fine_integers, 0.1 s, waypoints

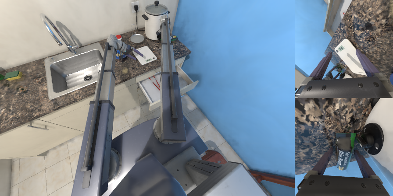R 827 -709 321, 18 -40 -90, 96 -15 25, 70. L 679 -304 367, -22 -68 -71, 56 51 -66, 80. Camera 17 -32 977, 40 -22 -89, -48 -88 0
82658,-70878,32057,20956,17013,-1654,7000,67928,-30364,36733,9760,27046,-11952,8000

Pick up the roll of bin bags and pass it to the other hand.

82680,-70870,31542,20928,16992,-1667,7000,67926,-30338,36376,9754,27111,-12014,8000
